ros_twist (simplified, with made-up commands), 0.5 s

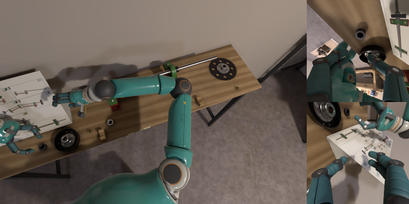R 514 93 183, 29 81 -51, 2 53 85, 51, tips 0 -35 146, 12 33 147, -12 33 146. L 424 278 92, -37 -33 -87, 80 -59 -12, 45, tips 0 32 145, 12 -31 146, -12 -31 146. Base. Camera 108 -150 841, 39 -16 -91, -35 -94 1

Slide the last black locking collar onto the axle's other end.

right_twist: {linear: {x: 0.000, y: 0.000, z: 0.000}, angular: {x: 0.00, y: 0.00, z: 0.00}}
right_gripper: {position: 0.052}
right_thumb: {thumb_x: 0.000, thumb_y: 0.000, thumb_z: 0.000}
right_index: {index_x: 0.000, index_y: 0.000, index_z: 0.000}
right_middle: {middle_x: 0.000, middle_y: 0.000, middle_z: 0.000}
left_twist: {linear: {x: 0.002, y: 0.007, z: -0.034}, angular: {x: 0.00, y: 0.00, z: -0.01}}
left_gripper: {position: 0.046}
left_thumb: {thumb_x: 0.000, thumb_y: 0.000, thumb_z: 0.000}
left_index: {index_x: 0.000, index_y: 0.000, index_z: 0.000}
left_middle: {middle_x: 0.000, middle_y: 0.000, middle_z: 0.000}
cmd_vel: {linear: {x: 0.000, y: 0.000}, angular: {z: 0.000}}
